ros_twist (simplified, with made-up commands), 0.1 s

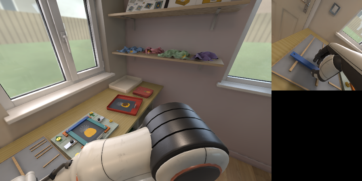R 403 335 852, 13 8 -99, 95 27 14, 31, tips 21 40 176, 33 93 178, 9 93 177, -14 58 94, -30 56 84. Base. Camera 7 96 1452, 64 -59 -49, -68 -73 0

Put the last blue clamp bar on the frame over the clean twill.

twist: {linear: {x: 0.004, y: -0.006, z: -0.041}, angular: {x: 0.00, y: 0.00, z: 0.00}}
gripper: {position: 0.031}
thumb: {thumb_x: 0.000, thumb_y: 0.000, thumb_z: 0.000}
index: {index_x: 0.000, index_y: 0.000, index_z: 0.000}
middle: {middle_x: 0.000, middle_y: 0.000, middle_z: 0.000}
ring: {ring_x: 0.000, ring_y: 0.000, ring_z: 0.000}
little: {little_x: 0.000, little_y: 0.000, little_z: 0.000}
cmd_vel: {linear: {x: 0.000, y: 0.000}, angular: {z: 0.00}}
